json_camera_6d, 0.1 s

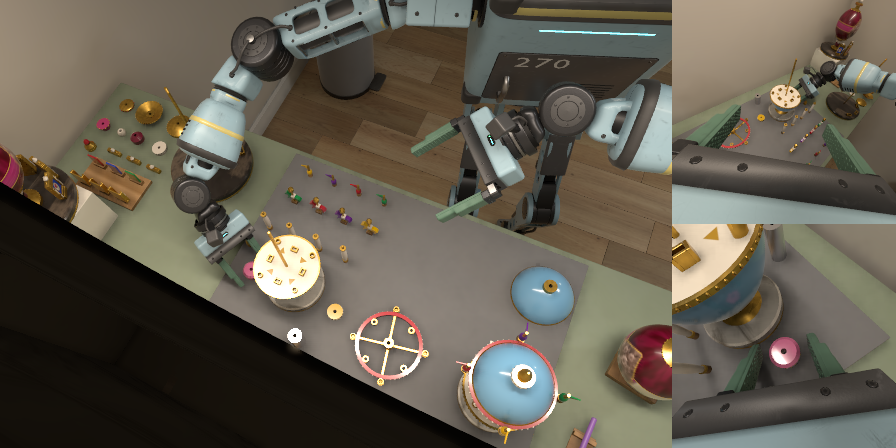R -178 98 1101, 51 75 41, -76 62 -20, 60. L 147 -65 795, -79 44 43, -25 -87 43, 110. Base. Camera 1051, -9 -41 -91
{"right": {"position": [-0.178, 0.098, 1.101], "rotation": [0.407, 0.208, -0.889, -0.757, 0.622, -0.200], "gripper": 0.060}, "left": {"position": [0.147, -0.065, 0.795], "rotation": [-0.563, -0.232, -0.793, -0.248, -0.868, 0.430], "gripper": 0.110}, "base": [0.000, 0.000, 0.000]}

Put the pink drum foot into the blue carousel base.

{"right": {"position": [-0.178, 0.098, 1.101], "rotation": [0.407, 0.208, -0.889, -0.757, 0.623, -0.200], "gripper": 0.032}, "left": {"position": [0.147, -0.065, 0.795], "rotation": [-0.563, -0.232, -0.793, -0.248, -0.868, 0.430], "gripper": 0.110}, "base": [0.000, 0.000, 0.000]}
